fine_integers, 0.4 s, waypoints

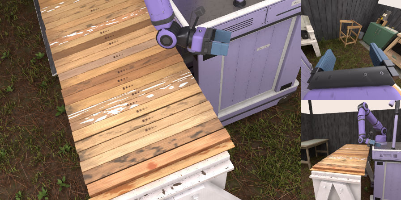R 309 494 509, -80 59 -7, 52 75 40, 94. Camera 700 1131 1281, -9 -57 -82, -93 35 -14
30920,49418,50870,-1909,-16909,-7952,9400

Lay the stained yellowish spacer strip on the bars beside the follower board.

31197,50992,50009,-2246,-17890,-7830,9000
